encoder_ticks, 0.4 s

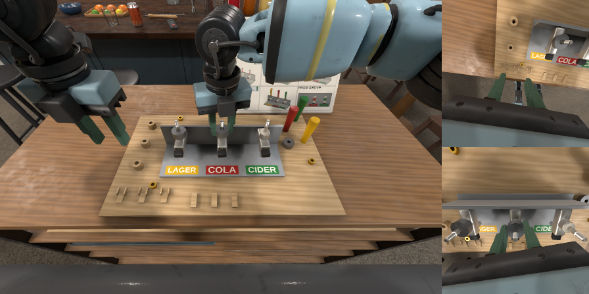R joints 131 11 -99 87 -75 85 -120, 498 -3 124, 0 0 -100, 23 -97 0, 32. L joints 136 50 -89 120 -71 97 -113, 407 208 192, 0 -1 -100, -7 -100 1, 40. Torso joints 417. Base. Head 0 51. Camera 185 0 438, 63 0 -78, 0 -100 0
3533,2178,922,3036,1192,3017,688,32,3592,2617,1032,3414,1244,3149,766,40,417,0,0,2048,2047,2629

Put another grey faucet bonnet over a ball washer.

3577,2172,868,3040,1240,2971,1278,0,3594,2618,1033,3414,1245,3151,765,40,416,0,0,2048,2047,2629
